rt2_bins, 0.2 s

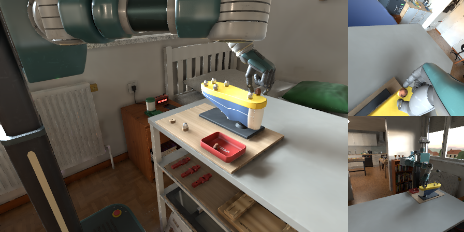R 566 -337 159, 1 1 -100, 36 -93 -1, 15, tips 15 26 124, 15 69 126, 6 43 74, -10 40 66, -22 39 59. Base. Camera -50 -673 397, 54 71 -45, 79 -62 -4

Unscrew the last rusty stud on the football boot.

0 128 129 128 128 128 44 215 128 128 128 128 128 128 128 128 128 128 128 128 128 128 128 128 128 128
